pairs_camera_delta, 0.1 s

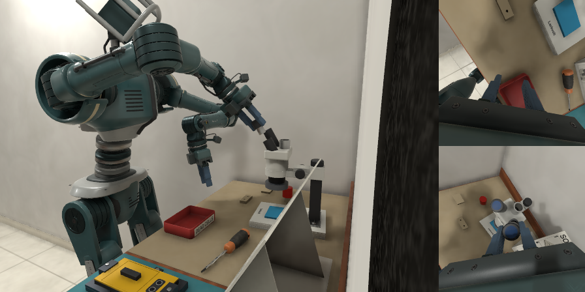R 121 -70 838, 68 71 18, 55 -34 -76, 30. L -46 126 940, 22 96 16, 36 8 -93, 44. Base. Camera 418, -2 -98 -18

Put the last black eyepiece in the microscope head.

R: position x=+1 y=+3 z=+0 rotation rx=+0.3 ry=+0.1 rz=-0.2 grip=-30 | L: position x=+0 y=+0 z=+0 | base forward=+0 left=+0 turn_left=+0.0
